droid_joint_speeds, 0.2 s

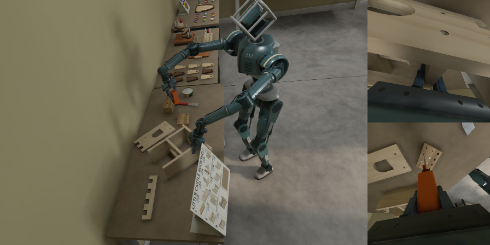R joints 89 29 -96 49 119 -81 -85, 601 -193 243, -8 42 -90, -98 -20 0, 42. L joints 85 23 -120 56 75 -42 -118, 680 240 106, 49 11 -87, -21 98 0, 18. Torso joints 489. Base. Camera 969 1292 1386, -19 -71 -68, -90 40 -17

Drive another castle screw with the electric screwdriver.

[0.13, 0.10, 0.01, 0.26, -0.11, -0.02, 0.04, 0.71, 0.00, 0.00, 0.00, 0.00, 0.00, 0.00, 0.00, 1.00, 0.000, 0.000, 0.000, 0.00]
